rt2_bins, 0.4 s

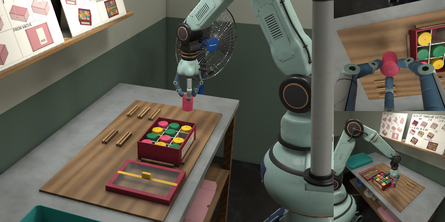R 395 -183 159, 0 0 -100, 64 77 -1, 36, tips 0 -24 146, 23 13 146, -24 13 146. Base. Camera -10 1183 776, 31 -85 -44, -94 -34 0

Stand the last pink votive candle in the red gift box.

0 114 198 128 129 128 147 217 128 128 128 128 128 128 128 128 128 128 128 128
